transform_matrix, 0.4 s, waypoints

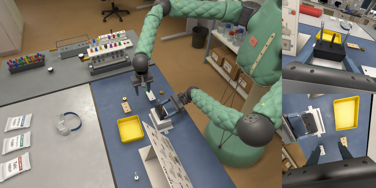R 850 10 1024, 0 0 -100, 100 8 0, 57. L 754 84 894, 93 7 -36, 8 -100 0, 87. Camera 1017 800 1863, -13 -67 -73, -96 26 -6
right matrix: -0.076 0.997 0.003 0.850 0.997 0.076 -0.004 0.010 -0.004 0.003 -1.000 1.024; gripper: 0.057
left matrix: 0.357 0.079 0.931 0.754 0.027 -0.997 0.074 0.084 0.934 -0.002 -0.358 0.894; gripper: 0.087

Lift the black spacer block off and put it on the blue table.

right matrix: -0.077 0.997 -0.001 0.782 0.997 0.077 -0.002 0.074 -0.002 -0.001 -1.000 1.013
left matrix: 0.356 0.076 0.931 0.754 0.025 -0.997 0.071 0.083 0.934 -0.002 -0.357 0.893; gripper: 0.078
